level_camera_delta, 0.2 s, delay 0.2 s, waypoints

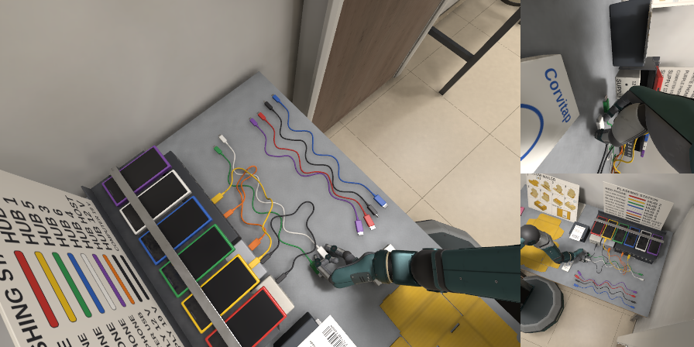R 122 707 20, -44 72 54, -78 -1 -62, 9, tips 14 30 125, 15 65 126, 6 44 74. Base. Camera 719, -5 95 31, 100 5 0

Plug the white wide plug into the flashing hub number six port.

R500502500500500500491t501508499i501491499m500500499 B500500500
